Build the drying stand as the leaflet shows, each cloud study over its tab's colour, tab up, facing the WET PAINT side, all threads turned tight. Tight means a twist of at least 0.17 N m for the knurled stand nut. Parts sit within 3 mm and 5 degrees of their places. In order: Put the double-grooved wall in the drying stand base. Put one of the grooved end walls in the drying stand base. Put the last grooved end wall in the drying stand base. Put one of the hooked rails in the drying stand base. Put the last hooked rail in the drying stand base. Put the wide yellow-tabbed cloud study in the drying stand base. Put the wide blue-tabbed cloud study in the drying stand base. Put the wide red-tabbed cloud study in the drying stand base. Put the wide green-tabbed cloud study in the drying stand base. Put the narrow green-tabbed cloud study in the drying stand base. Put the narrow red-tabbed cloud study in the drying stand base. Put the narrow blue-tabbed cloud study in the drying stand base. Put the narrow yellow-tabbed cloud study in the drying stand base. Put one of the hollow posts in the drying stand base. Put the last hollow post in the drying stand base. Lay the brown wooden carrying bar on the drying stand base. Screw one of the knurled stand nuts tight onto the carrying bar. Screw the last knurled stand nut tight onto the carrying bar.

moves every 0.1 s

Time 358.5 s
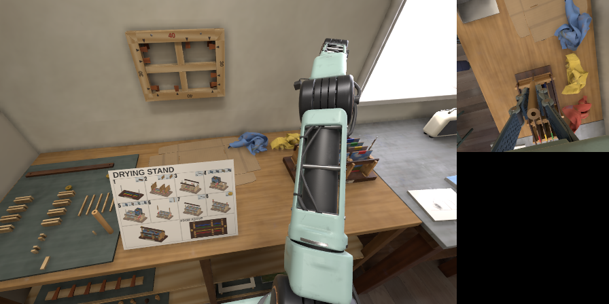C542 R579613416499600500486500599017e545545335

R500505500
R500509499501500500500
R499511499
R499510500
R500513501
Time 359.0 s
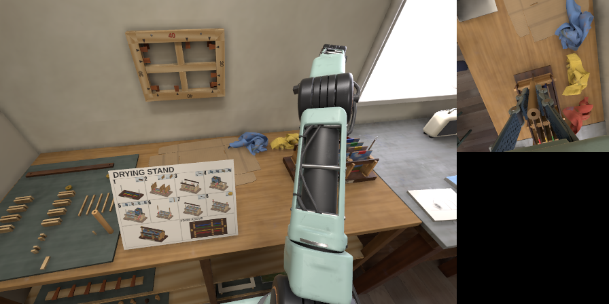C542 R579617416499600501486499599017e544544335

R500516501
R500517501
R499514501
hold
hold
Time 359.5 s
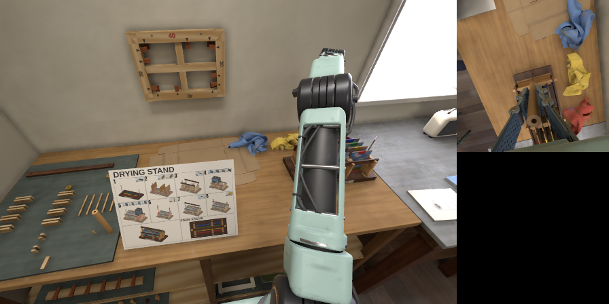C542 R579619416499600501486499599017e544544335

R499499501
R499491500
R500483500
R501481499
R501488500
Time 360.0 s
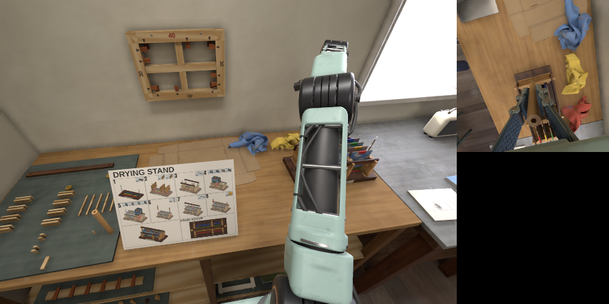C542 R579613415499600501486499599017e544543334

hold
hold
hold
hold
R499506500
R499512500500501499500
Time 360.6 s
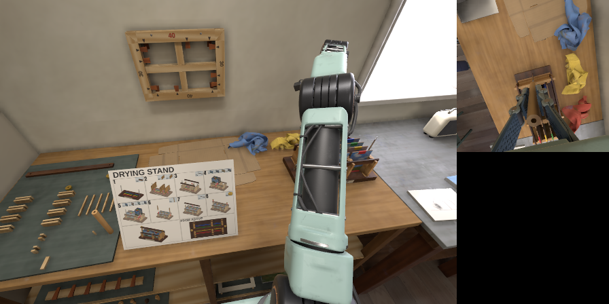C542 R579615415499600501486499599017e544543334

R499514500
R499513500
R500511500
R500510501
hold
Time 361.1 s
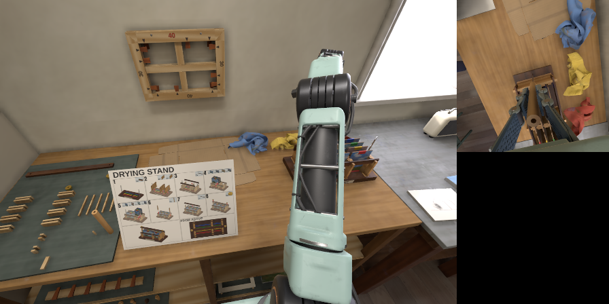C542 R579621415500600501487499599017e543544335

R500502500
hold
hold
R500507500
R500512500
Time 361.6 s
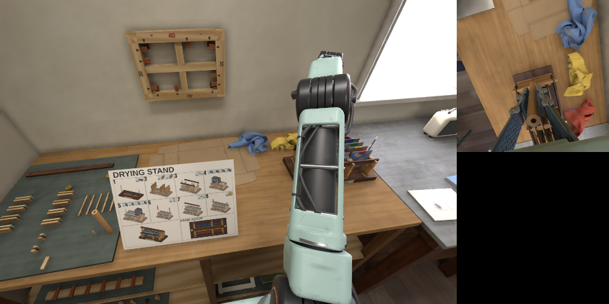C542 R579623415500600501487499599017e543544335

R499510500
hold
hold
R501502502
R501501502
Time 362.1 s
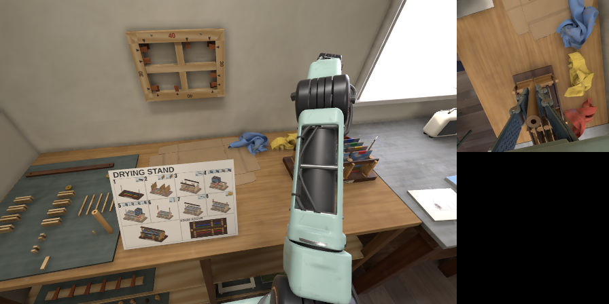C542 R579623416500600501487499599016e543545336

R500501500
R498501497
R498503498
R500503501
R501503502
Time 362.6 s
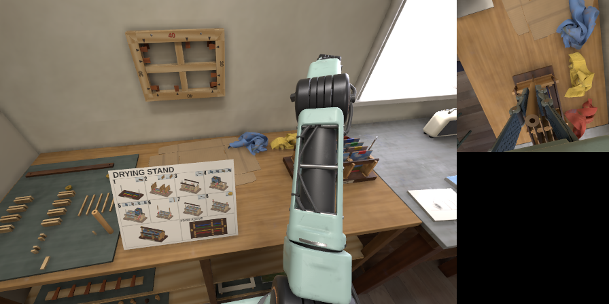C542 R579624415500600501487499599016e543544335

R501501501
hold
hold
R500515500
R500532500
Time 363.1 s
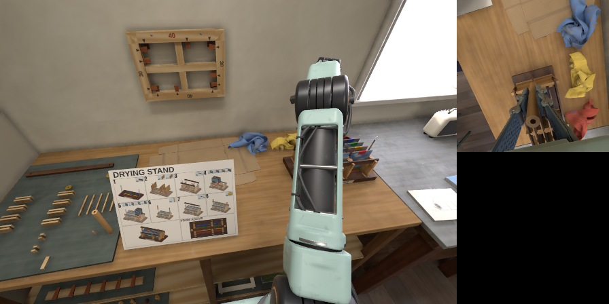C542 R579629415500600501487499599016e543545336

R500543501
R500544501
R500546500
R500545500
R500539501
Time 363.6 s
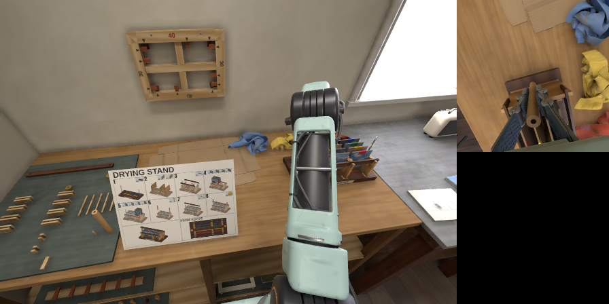C542 R579650416500600500487500599016e543553340

R500532500501499500500
R500523500
R500515500
R500507500
hold
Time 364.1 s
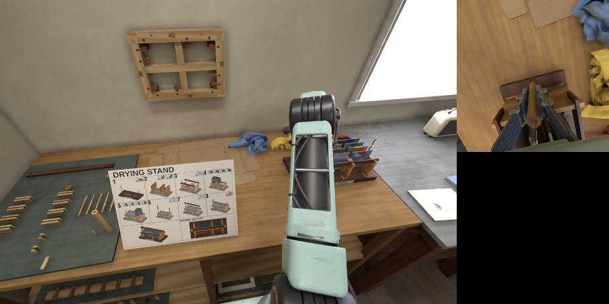C542 R579662416500600501486499599016e544557342

hold
R500500500500500500522
hold
hold
hold
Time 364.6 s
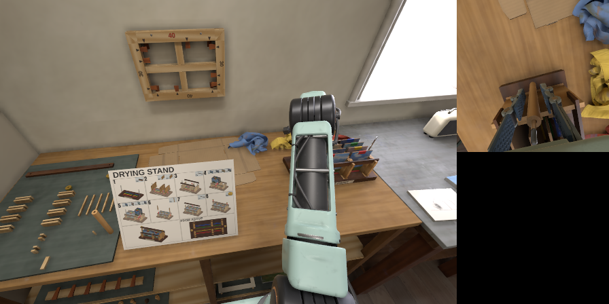C542 R579662416500600501486499599038e544557342

hold
hold
R500490500
R500472500
R500456500
R500447500
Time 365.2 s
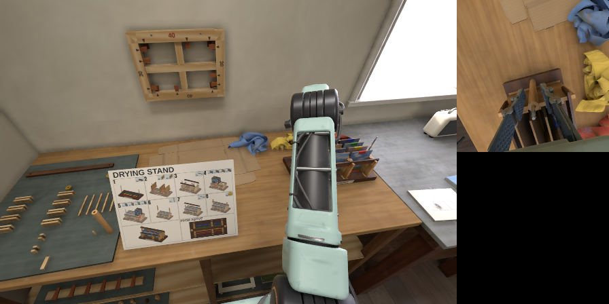C542 R579651416500600502486498599038e543552340

R500445500
R499443500
R492448496499501500500
R480454491
R467463487
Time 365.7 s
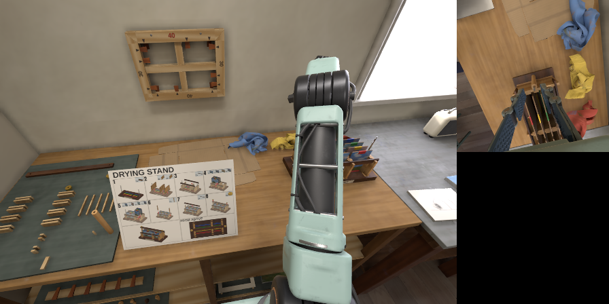C542 R575623414500600501486499599038e540540333

R457471483
R452479481
R449484480
R450488480
R449490479
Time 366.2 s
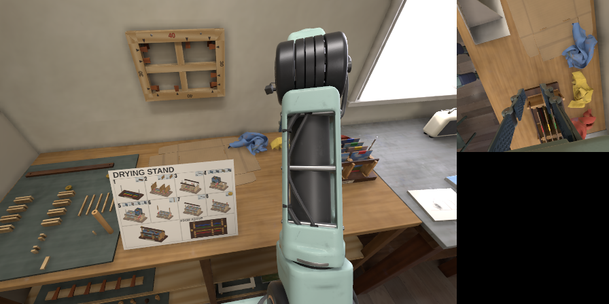C542 R550611404500600501486499599038e526524320

R448491479
R448493479
R449494480
R449495480
R448495479
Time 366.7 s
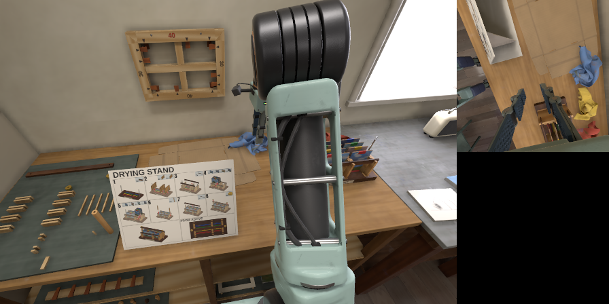C542 R522608393500600501486499599038e515515307

R447496479
R448496480
R448497480
R448497479
R448496479
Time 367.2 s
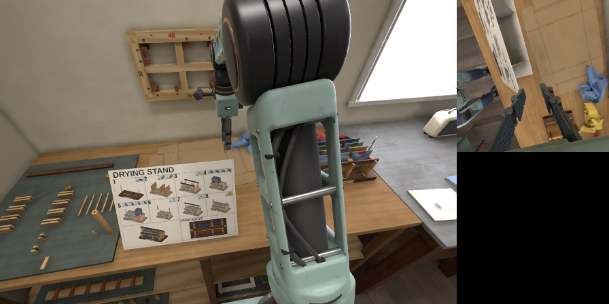C542 R493606381500600501486499599038e508511298

R448496479
R447497479
R448497479
R448496479
R448496480
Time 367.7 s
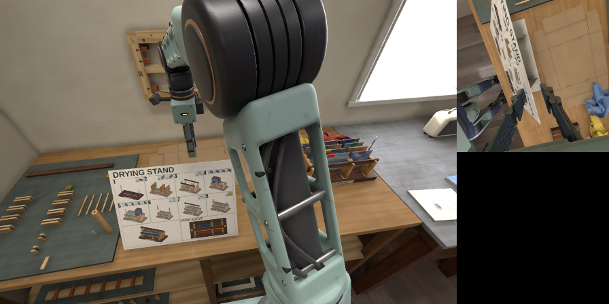C542 R465603370500600501486500599038e501511293

R448497480
R447497479
R447496479
R449497479e477509497
R448497479e475511497
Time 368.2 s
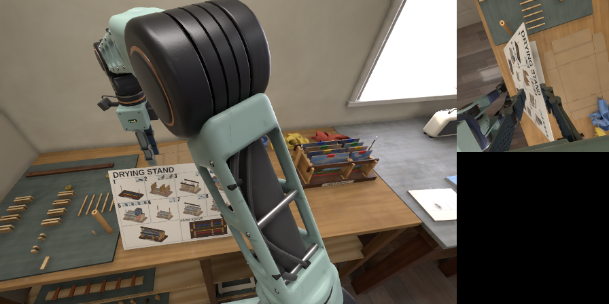C542 R437601359501600500486500599038e490515291

R448497479499500501500
R448498480
R448501480
R449506479
R450512479
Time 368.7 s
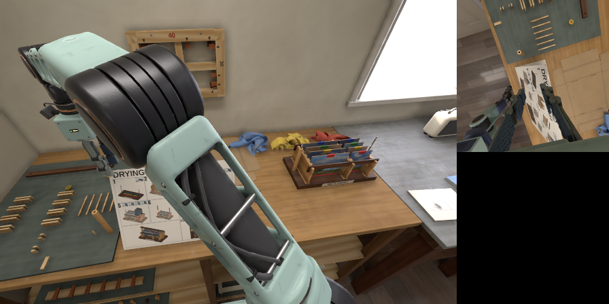C542 R409601347500600499486501599038e475524292

R451519481
R456528483
R464537486
R473546489
R483551493
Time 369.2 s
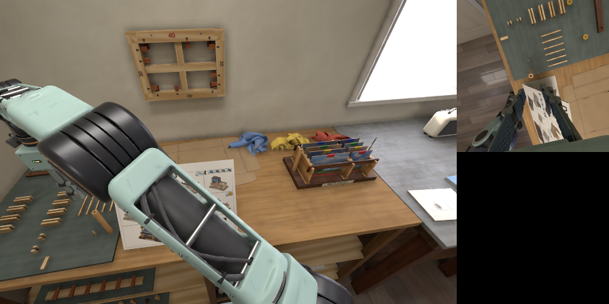C542 R388616339501600499486501599038e461539292

R491550497
R497545499
R500532500
R500515500
hold
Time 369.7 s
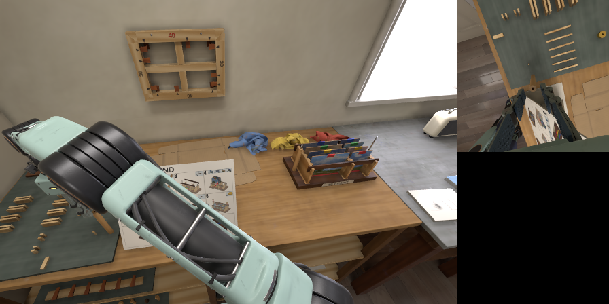C542 R385638338500600499487501599038e457545293

hold
hold
R500514500
R501529500500499501500
R500537500
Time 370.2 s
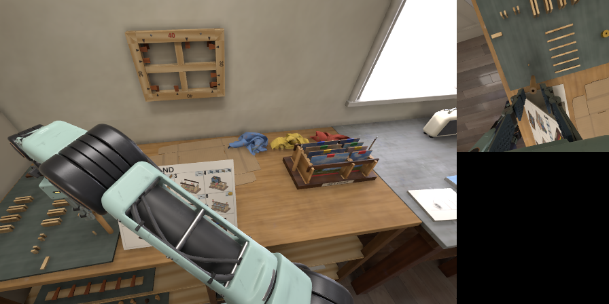C542 R385644338500600499486501599038e456547294

R500536501
R500535500
R500532500
R500522500
R500512500
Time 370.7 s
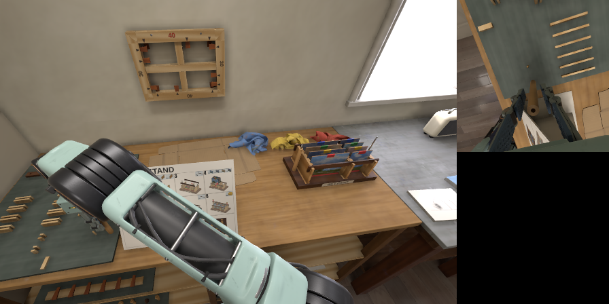C542 R385661338499600499486501599038e453554295

hold
hold
hold
R500500500500500500471
hold
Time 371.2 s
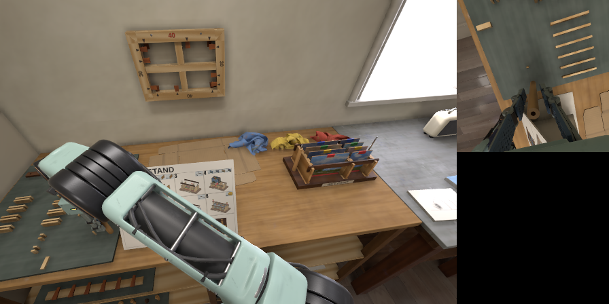C542 R385662338499600499486501599031e452555295

hold
hold
hold
hold
R500490501
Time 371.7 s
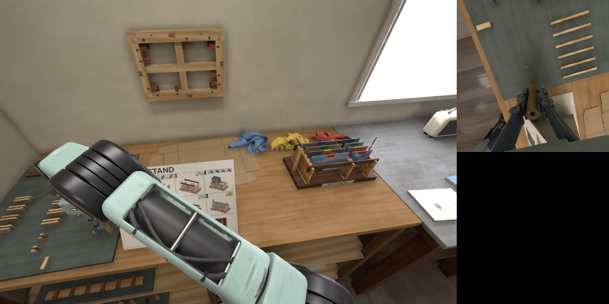C542 R385662338499600499486501599017e452555295

R500472501
R501455500
R501446500
R500444499
R500443499
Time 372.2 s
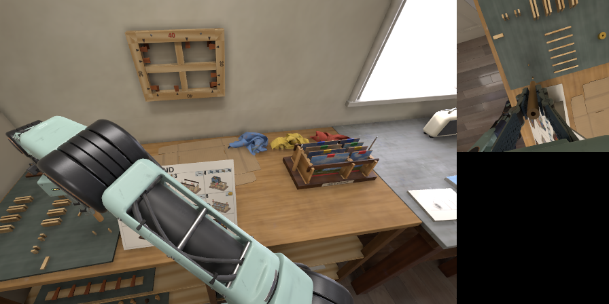C542 R385639338499600499486500599017e457545293

R504444500
R511446500
R519449501
R528453501
R537460502
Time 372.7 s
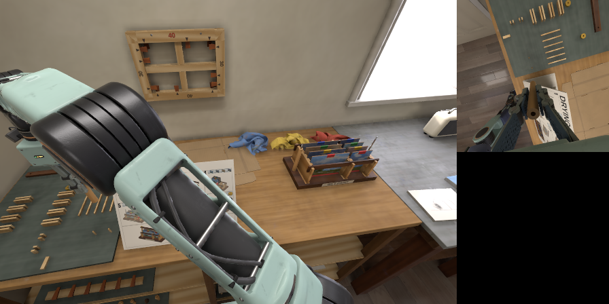C542 R395608338498600499485500599017e467531290

R545467504500500499500
R551474505
R553481506
R555487508
R555491510
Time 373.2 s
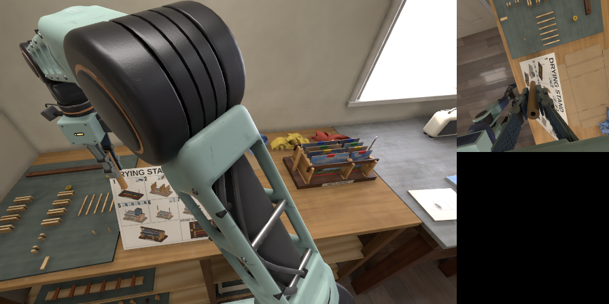C542 R423597341499600500486500599017e486514284

R556494511
R555495512
R554496513
R555496515
R555496517
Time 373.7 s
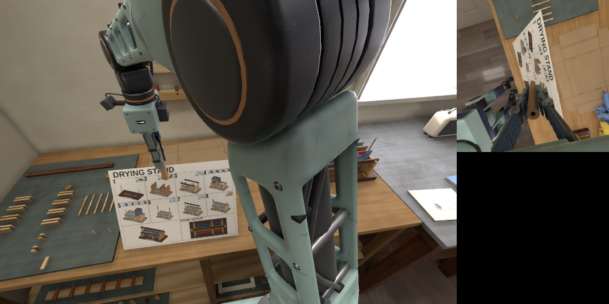C542 R453594348498600500485500599017e503507280

R554496518
R552496520
R552496521
R551497523
R552497524
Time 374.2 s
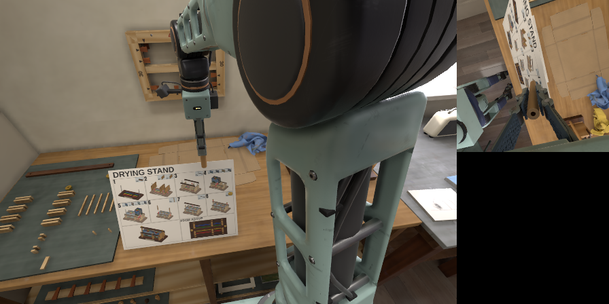C542 R481592360499600499485500599017e512504280

R551498526
R549500527
R548503528500500499500
R548505529
R547507531
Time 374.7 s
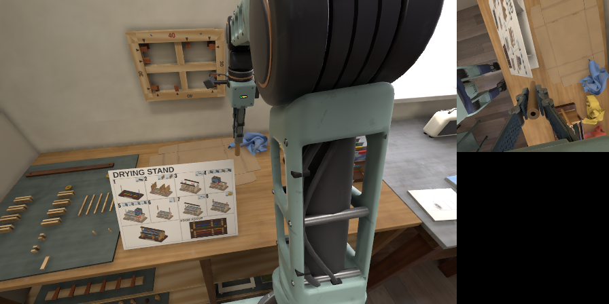C542 R508594375499600499485501599017e514507288

R545510532
R543516532
R541522532
R537529530
R532537526
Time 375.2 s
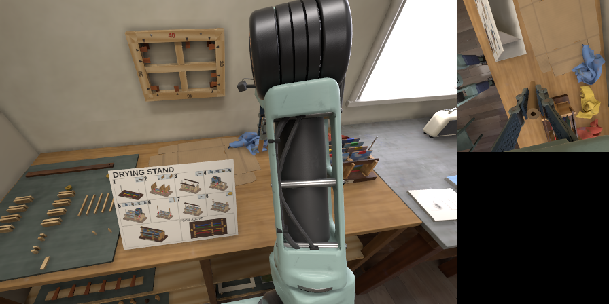C542 R529605392499600499486501599017e516515306

R522541519
R513541511
R505531505
R501514501
hold
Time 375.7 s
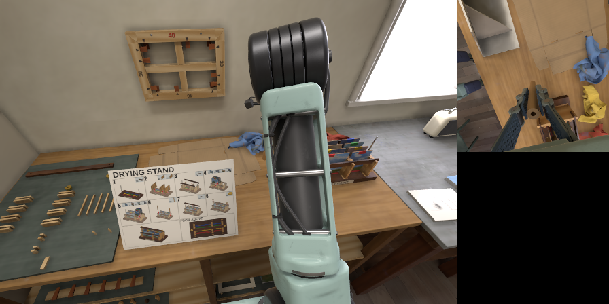C542 R535621396499600500486500599017e517521316

hold
hold
hold
B500497500
B500493500
B500489500
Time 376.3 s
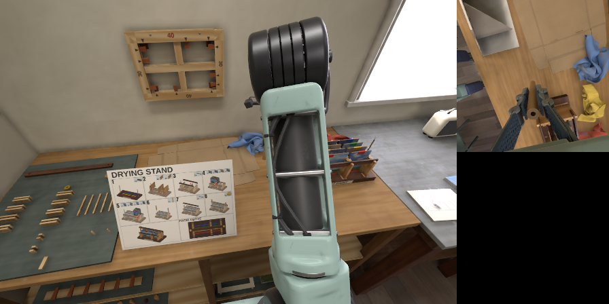C542 R535620396499600500486500599017e516521315

B500485500
B500481500
B500478500
B500476500
B500473501
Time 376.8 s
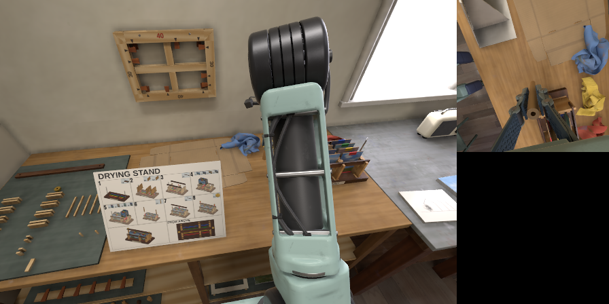C542 R535620396499600500486500599017e515521315

B500470501
B500467500
B500466500
B500464500
B500463500
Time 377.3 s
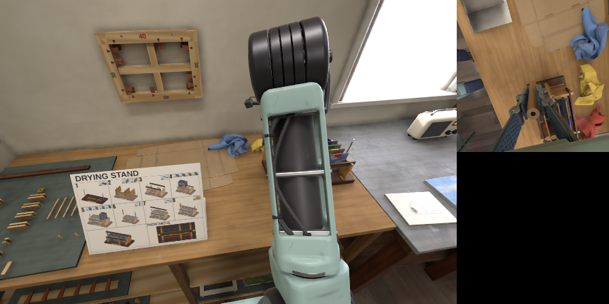C542 R535620396499600500486500599017e517521315

B500462500
B500462501
B500461501
B500462500
B500462500
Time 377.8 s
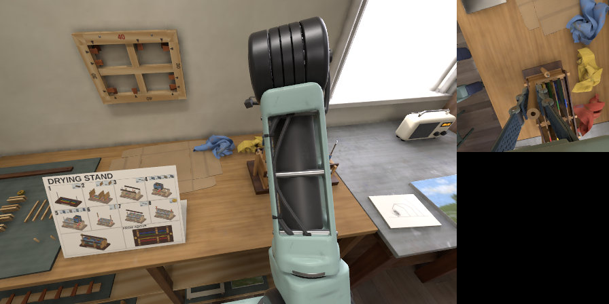C542 R535620396499600500486500599017e515521315

B500463500
B501464500
B501466500
B500468501
B500470501
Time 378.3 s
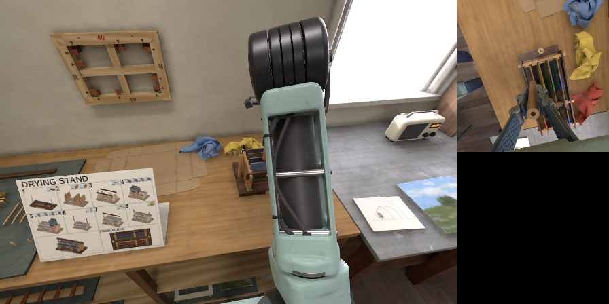C542 R535620396499600500486500599017e516521315

B500472500
B500476500
B500479500
B500482500
B500486500
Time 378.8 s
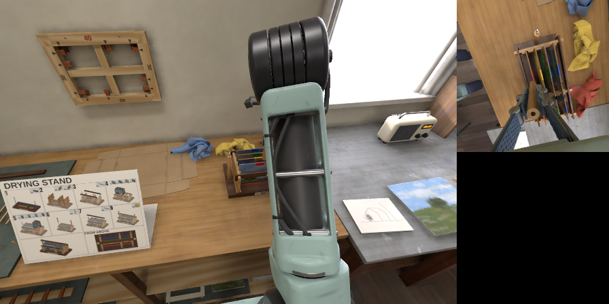C542 R535620396499600500486500599017e516521315

B500490500
B500493500
hold
hold
hold
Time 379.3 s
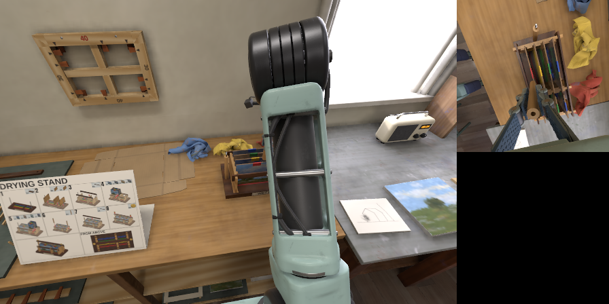C542 R535620396499600500486500599017e517521315

hold
hold
R507486503
R516473506
R529473510
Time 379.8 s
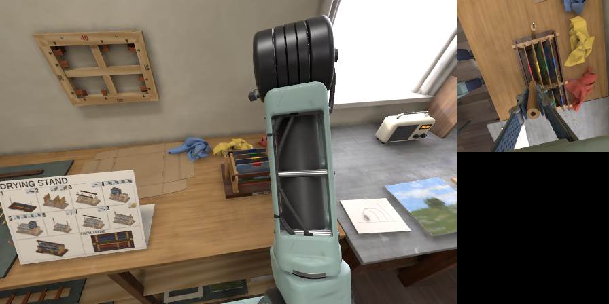C542 R539613398499600500485500599017e518521315

R538484514
R542494517
R543499517
R545501517
R546504518
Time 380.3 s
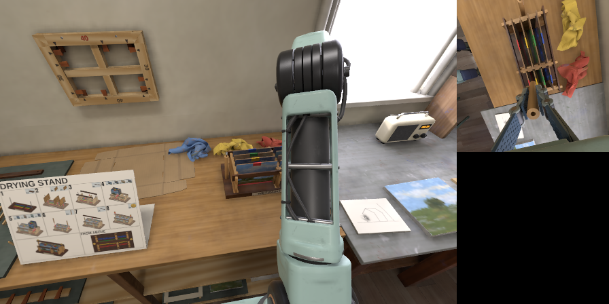C542 R563610407499600499486500599017e529529325

R548506519501501500500
R548506519
R545504517
R537504514
R521502509
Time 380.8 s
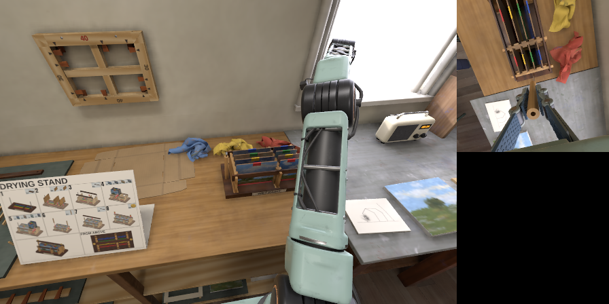C542 R585613415498600500486500599017e547547336

hold
R499499500
hold
hold
hold
hold
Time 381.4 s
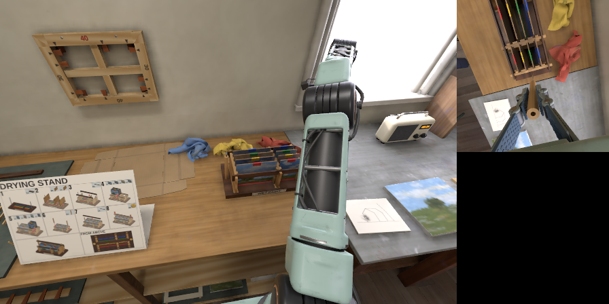C542 R586613416499600500486499599017e548548336

R500505500
R499511500
R499512500
R500509500
R500505499
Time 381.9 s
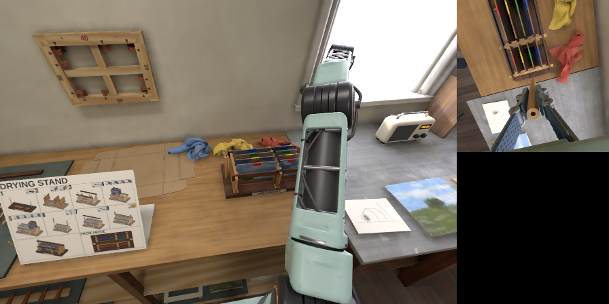C542 R586617415499600500486500599017e548548336

R500502500
hold
hold
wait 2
R500507500
R500512500
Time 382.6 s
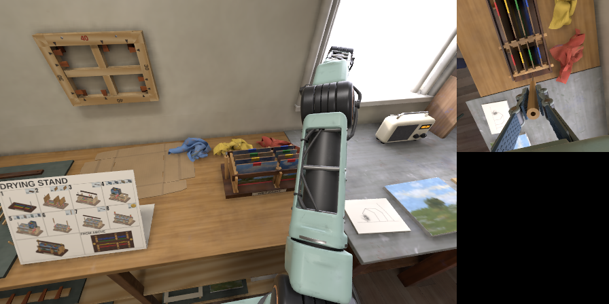C542 R586619416499600500486499599017e547548337

R500510500
hold
hold
R501503502
R501501502
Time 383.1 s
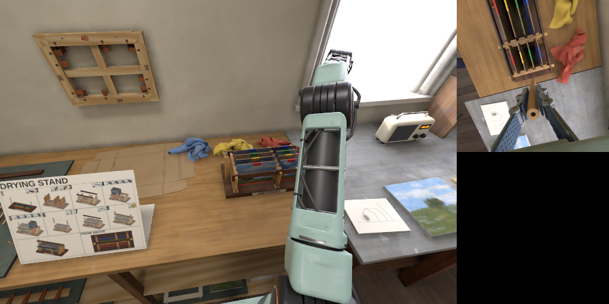C542 R586620416499600500486500599017e548549337

R500501500
R498501497
R498501498
R500502500
R501503501
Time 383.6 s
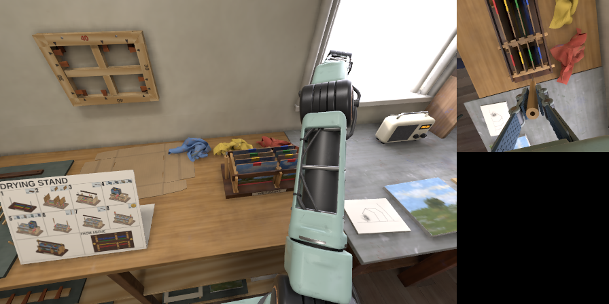C542 R585621415499600501486499599017e547548336

R501501501
hold
hold
R500516500
R500532500
